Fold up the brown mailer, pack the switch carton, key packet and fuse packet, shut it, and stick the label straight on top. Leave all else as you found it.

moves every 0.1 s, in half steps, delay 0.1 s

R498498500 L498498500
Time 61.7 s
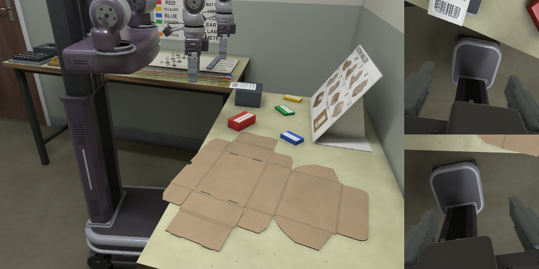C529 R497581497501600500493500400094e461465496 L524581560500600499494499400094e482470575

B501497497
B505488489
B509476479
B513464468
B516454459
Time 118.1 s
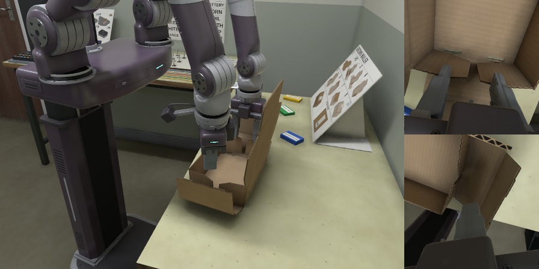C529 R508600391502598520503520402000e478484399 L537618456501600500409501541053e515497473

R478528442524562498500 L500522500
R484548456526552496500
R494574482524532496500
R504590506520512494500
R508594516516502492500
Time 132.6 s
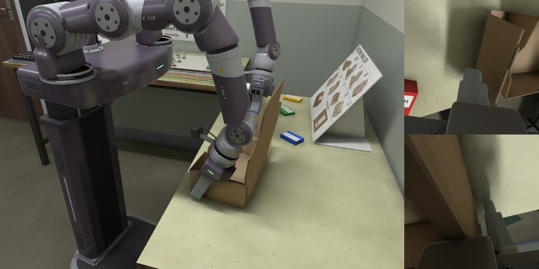C529 R503632410461591516459499409034e498517409 L547616479481590460463456418000e529498506

L494548490
L498516496
L500502498
hold
hold
hold
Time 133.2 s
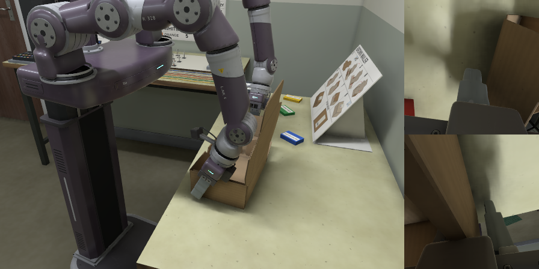C529 R503632410461591516459499409034e498517409 L546625478482590460463456418000e532508505

L500498496
L500500496
L500500496
hold
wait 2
L492502488498498502500
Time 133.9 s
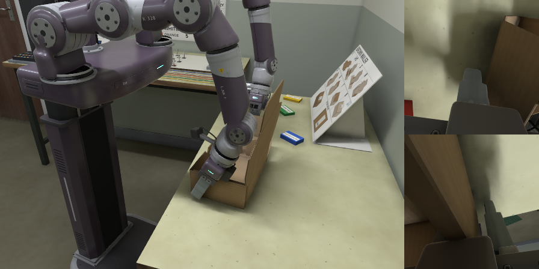C529 R503632410461591516459499409034e498517409 L546625477482590460462456418000e532508504

Re504526498 L486502476e502498484
L486486472510498496500
L490470476522500490500
L488460472526500486500
L486460466528500486500
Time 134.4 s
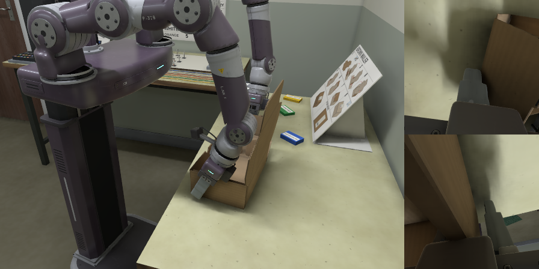C529 R503632410461591516459499409034e498517409 L543623473485593467462463415000e530503498

L484464460528500488500
L484470456528500488510
L486480460528502488500
L488490466526502488525
L492496474516500492500
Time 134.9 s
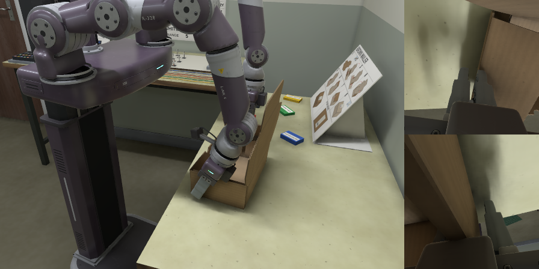C529 R503632410461591516459499409034e498517409 L539614463496600492459491409010e520491480

L492500478506500496513
L492504480
L490508480500500500508
L480514486502500506500
L468520492506500512500
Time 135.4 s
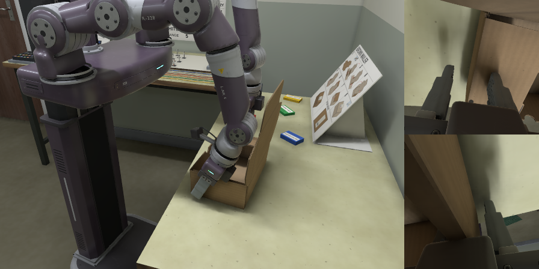C529 R503632410461591516459499409034e498517409 L537614458500600500459500409046e517492473

L464522498508500516500
L468524502508500520496
L474528510510500526500
L478532516514500530496
L478534516514500528500
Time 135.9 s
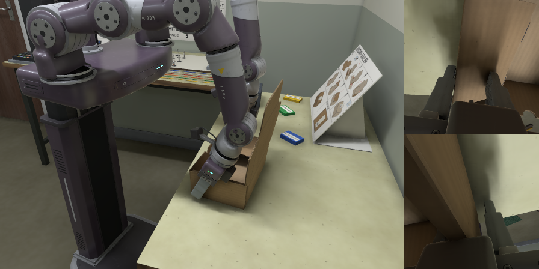C529 R503632410461591516459499409034e498517409 L529620457485599507459500409042e518499469

L476538514510500524496
L482536512508500520500
L488530510508500516496
L496524510506500510500
L500520512504500502496
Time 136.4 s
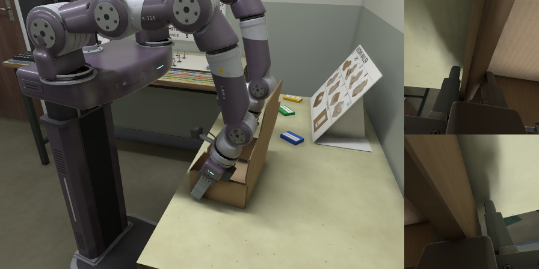C529 R503632410461591516459499409034e498517409 L524628459466593515459499409030e523512468

L506514514504502496500
L508510516506504492496
L508508516514506492500
L506508518518508494497
L504510514516506498500
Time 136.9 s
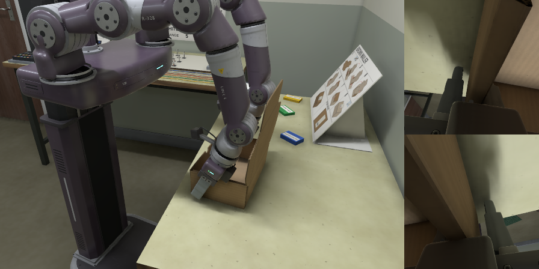C529 R503632410461591516459499409034e498517409 L525631462467592521457505410024e524515467

L500512510510504504500
L498510510
hold
hold
L496512510506500504500
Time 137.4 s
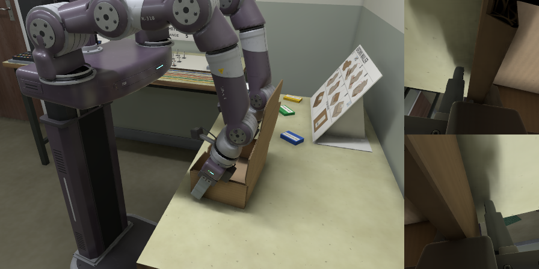C529 R503632410461591516459499409034e498517409 L526632463467590528455511411021e523517465

L496514510508500508500
L494518510508502510500
L494520512508502512500
L494520512508502512500
L494520512508502514500
